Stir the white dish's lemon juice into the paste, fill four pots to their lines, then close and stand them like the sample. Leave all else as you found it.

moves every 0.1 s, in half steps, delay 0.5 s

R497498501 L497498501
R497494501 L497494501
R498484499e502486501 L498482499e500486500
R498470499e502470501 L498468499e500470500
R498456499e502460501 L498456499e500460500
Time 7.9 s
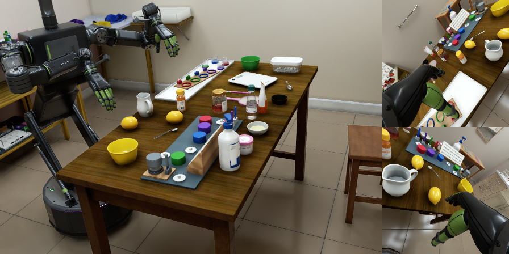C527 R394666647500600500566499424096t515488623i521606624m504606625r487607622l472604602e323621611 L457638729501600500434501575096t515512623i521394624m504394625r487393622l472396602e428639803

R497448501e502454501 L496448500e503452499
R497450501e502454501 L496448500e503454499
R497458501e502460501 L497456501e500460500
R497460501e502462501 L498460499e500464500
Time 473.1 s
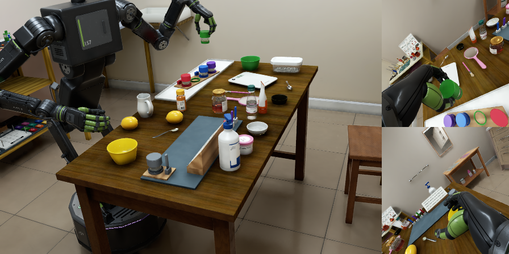C527 R407653583589525539541499409066t515506625i521587625m504587625r488587622l472588609e284625607 L510622751500600501409500540044t517484624i525424625m506425625r490457556l478458551e447633774

R586470520503484495500 L478484399499494502500
R581476524503484495500 L479484409497494501500
R575486527504484498500 L481490422
R565494528504486498500 L483498434497496501500
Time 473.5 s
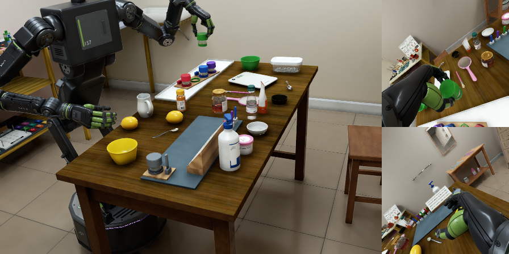C527 R415649585587523544545499411066t515506625i521587625m504587625r488587622l472588609e288629606 L505617722500600500407500536044t517484624i525424625m506425625r490457556l478458551e456628772

R557500529502486497500 L482502439497496501500
R561502535503486495500 L483508434500496500500
R574504548506482494500 L475524419500496500500e544534403
R585508561506476494500 L469540410500494500500e539522405
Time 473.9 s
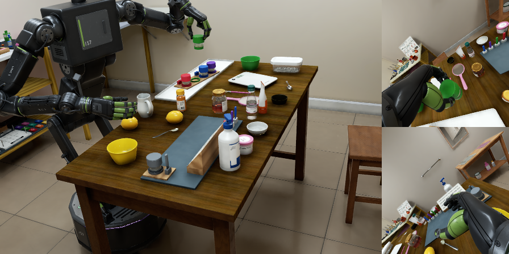C527 R433643590582519555556499417066t515506625i521587625m504587625r488587622l472588609e304639599 L501615701500600501405500532044t517484624i525424625m506425625r490457556l478458551e470612771

R580514565506474494500e590502472 L468552412498494499500e530512420
R568522567507476495500e583530520 L467558421498494499500t502463490e521510429
R562532577507474495500 L463562421500494500500e516516421
R559542585508472493500 L461566415500494500500e512520412
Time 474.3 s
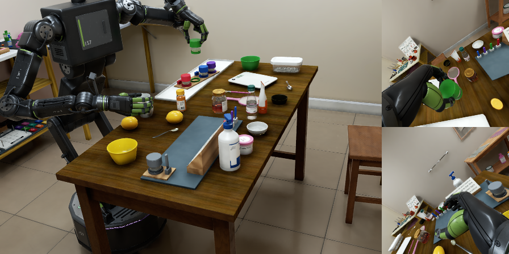C527 R445643596577516562563499423066t515506625i521587625m504587625r488587622l472588609e317642594 L497616689500600500404500529044t517484624i525424625m506425625r490457556l478458551e480606762

R557546586508472493500 L464568414500494500500e503526411
R550542582506476494500 L465564420500496500500e494528415
R541530572502484497500e561508542 L471548435498496499500e490526434
R531520562501490498500e544504528 L478534455e492514454
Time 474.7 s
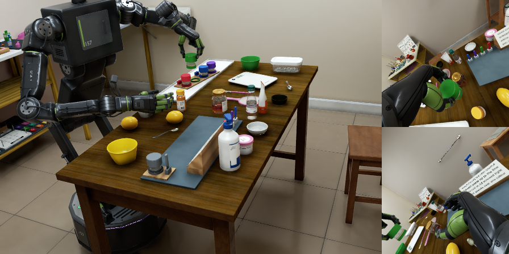C527 R463647612563508578578501437066t515506625i521587625m504587625r488587622l472588609e336645591 L490628668500600500403500524044t517484624i525424625m506425625r490457556l478458551e486610743

R521508547e530502520 L485518475e501500475
R511502532 L493506489e504490489
R506498517500500500500 L497500498e503488495
hold
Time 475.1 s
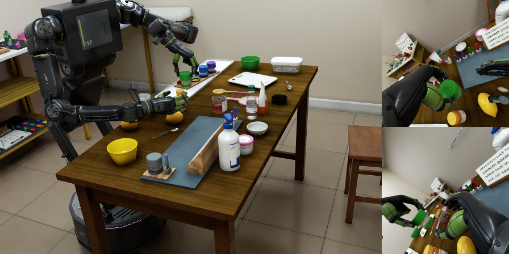C527 R475656630546501589589500454066t515506625i521587625m504587625r488587622l472588609e354655608 L483643650500600500402500520044t517484625i525424625m506425625r490457556l478458551e487615724

R499498502 L497498501500498500500
hold
L498496499500500500500
hold
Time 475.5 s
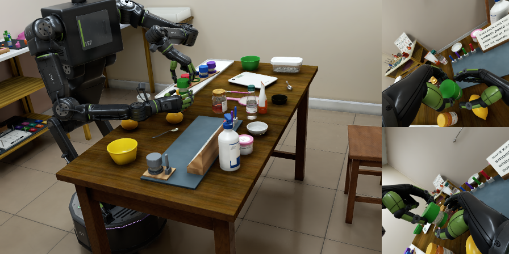C527 R479658639544500590590500456066t515506625i521587625m504587625r488587622l472588609e361656613 L481646645501600500402501520044t517484625i525424625m506425625r490457556l478458551e487616718

hold
L497498501
L496498502
R496496500 L495500504t501463489
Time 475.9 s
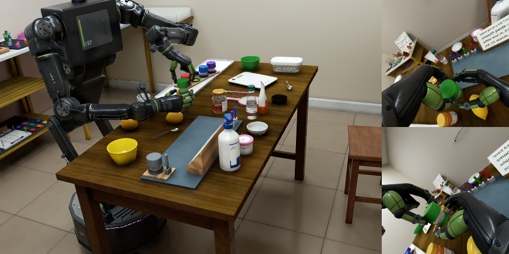C527 R479659640544500590590500456066t515506625i521587625m504587625r488587622l472588609e362655614 L481647645500600500402500519044t517484625i525424625m506425625r490457556l478458551e487616718

hold
hold
hold
R497498501i500498500m500499500r500499500
